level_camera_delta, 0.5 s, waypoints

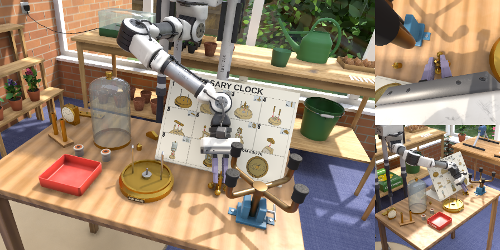R 144 524 612, 6 81 -58, -99 -1 -11, 15. Base. Camera 567, 4 50 87, 100 -9 0

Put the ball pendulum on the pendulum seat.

R470450520508517500485
